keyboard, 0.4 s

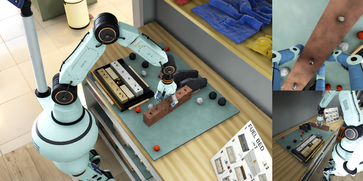R 97 1305 1174, 0 100 0, -64 0 77, 39, tips 0 -39 147, 14 17 142, -14 17 142. Base. Camera 1436, -3 72 69, 100 5 0

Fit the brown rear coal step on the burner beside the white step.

> a1 r76 w1 x15 index 1 -1 -1 middle -1 -1 0
